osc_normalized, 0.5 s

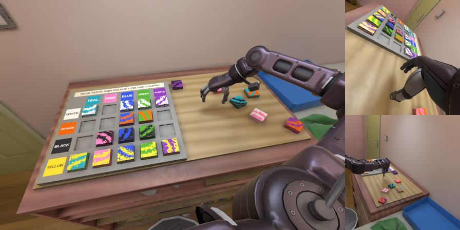R 399 -400 967, 1 1 -100, 68 73 1, 61, tips 12 2 104, 20 76 105, 5 76 105, -8 34 55, -18 33 50. Base. Head -31 49. Camera 116 -44 1377, 56 -33 -76, -52 -86 0

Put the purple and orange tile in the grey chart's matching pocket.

[-0.536, -0.553, -0.008, -0.001, 0.002, -0.351, -0.51, 0.000, 0.000, 0.000, 0.000, 0.000, 0.000, 0.000, 0.000, 0.000, 0.000, 0.000, 0.000, 0.000, 0.000, 0.000, 0.000, 0.000, 0.000, 0.000, 0.000]
